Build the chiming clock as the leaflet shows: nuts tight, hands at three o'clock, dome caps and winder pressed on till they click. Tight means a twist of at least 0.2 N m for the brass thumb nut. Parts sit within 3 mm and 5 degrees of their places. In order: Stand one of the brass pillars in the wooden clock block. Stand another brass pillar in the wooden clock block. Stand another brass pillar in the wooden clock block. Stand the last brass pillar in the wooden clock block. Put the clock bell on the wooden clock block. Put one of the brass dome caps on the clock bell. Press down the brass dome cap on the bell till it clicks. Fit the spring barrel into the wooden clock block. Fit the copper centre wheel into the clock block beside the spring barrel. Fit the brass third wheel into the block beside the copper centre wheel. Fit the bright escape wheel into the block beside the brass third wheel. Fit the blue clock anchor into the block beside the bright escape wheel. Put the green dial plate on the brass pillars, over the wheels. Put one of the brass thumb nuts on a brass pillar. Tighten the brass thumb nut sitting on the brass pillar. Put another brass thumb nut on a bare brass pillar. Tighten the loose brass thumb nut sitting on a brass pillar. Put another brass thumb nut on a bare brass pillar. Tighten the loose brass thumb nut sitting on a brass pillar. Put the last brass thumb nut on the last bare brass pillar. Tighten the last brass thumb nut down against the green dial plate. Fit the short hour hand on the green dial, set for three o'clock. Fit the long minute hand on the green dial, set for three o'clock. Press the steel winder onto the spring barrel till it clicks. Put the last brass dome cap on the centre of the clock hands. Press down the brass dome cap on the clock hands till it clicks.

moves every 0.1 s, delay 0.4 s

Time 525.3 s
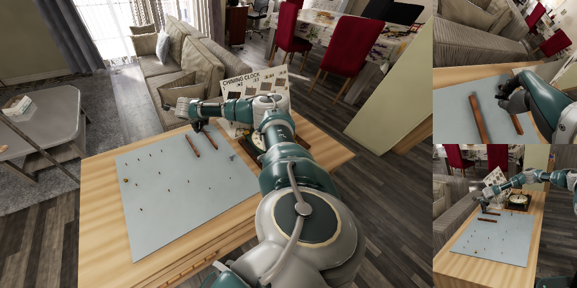C548 R479644405501600500534500594005t515536625i524555626m507557626r490541559l478541553e539574341 E451547

R527485494500480500500t502508498m499495498r500501499
R528488494500481501500
R527492493499481501500
R526494493499481500500
R525496493500480500500
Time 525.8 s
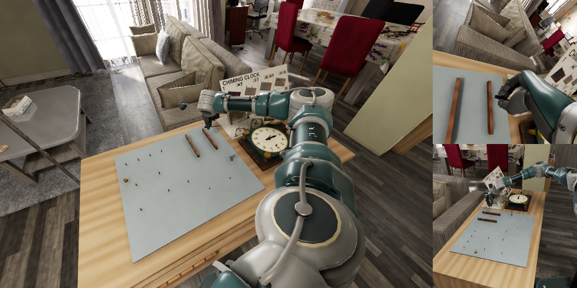C548 R493635402500600500500500600005t515536625i524555626m507557626r490541559l478541553e560567336 E451547

R526498494500480500500
R527499493499481500500
R527499493499481501500
R527498493500481501500
R527498493500480500500
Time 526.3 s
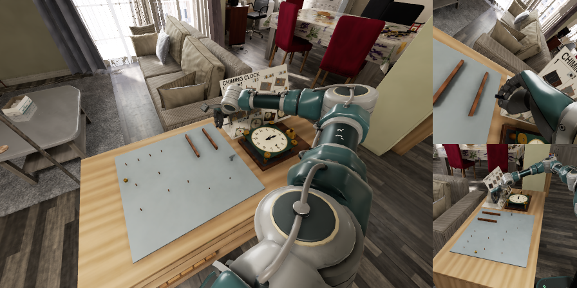C548 R506631399500600500466500594005t516536625i524556626m506556626r490542558l478541553e576560327 E451547

R527497493500480500500
R527497494500480500500
R526496494500480500500
R525496493500480500500e508502492
R525495493500480501500e506505494
